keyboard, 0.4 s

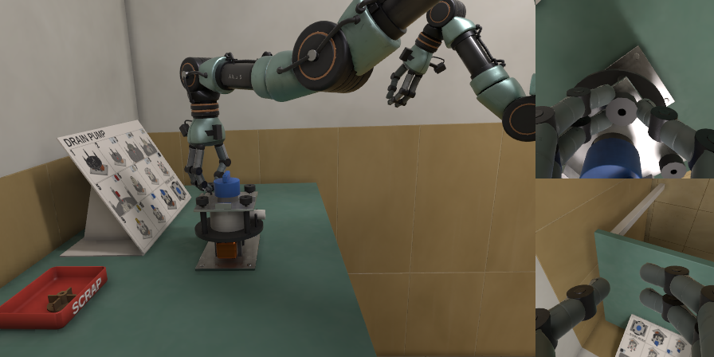R 351 38 1032, -37 84 40, 4 44 -90, 24, tips 0 -21 145, 12 20 146, -12 20 146. L -135 203 778, 0 100 1, 65 -1 76, 16, tips 0 17 145, 12 -16 146, -12 -17 146. Base. Camera 349, -1 24 97, 100 3 0

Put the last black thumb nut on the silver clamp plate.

L> d1 f5 e19 x15
